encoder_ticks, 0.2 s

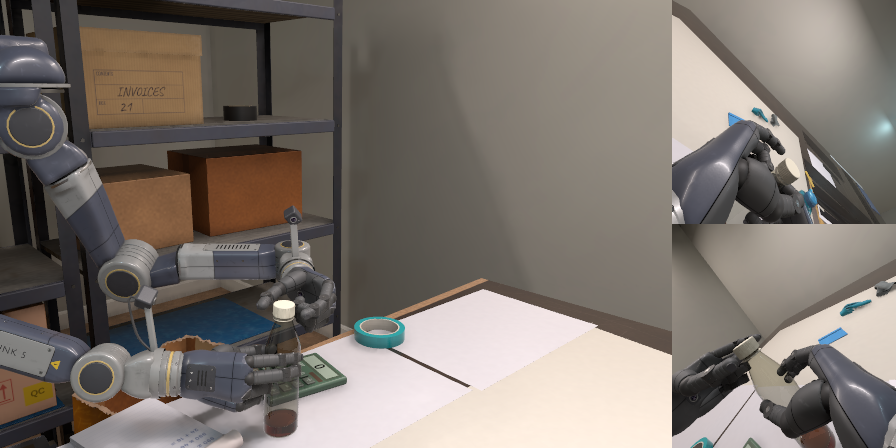R joints -56 47 13 23 -26 15 89, 484 393 114, -2 97 -24, 99 6 15, 39, tips 29 25 123, 26 81 125, 9 78 125, -10 43 56, -22 42 51. L joints 75 29 -31 64 102 -81 -2, 488 406 193, 35 -94 -5, -94 -35 0, 37, tips 15 -11 124, 15 -82 125, 6 -43 71, -10 -41 61, -21 -40 56. Torso joints 600. Camera 1083 -56 499, -71 67 -24, 68 73 0
1414,2581,2193,2308,1757,2224,3059,39,29,25,123,26,81,125,9,78,125,-10,43,56,-22,42,51,2902,2383,1700,2774,3212,1130,2030,37,15,-11,124,15,-82,125,6,-43,71,-10,-41,61,-21,-40,56,600

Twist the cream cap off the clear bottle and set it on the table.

1414,2582,2199,2291,1758,2221,3053,24,24,72,98,21,47,116,5,49,114,-10,43,56,-22,42,51,2925,2397,1666,2796,3195,1141,2056,48,15,-1,124,15,-92,125,6,-44,74,-10,-41,63,-22,-40,58,600
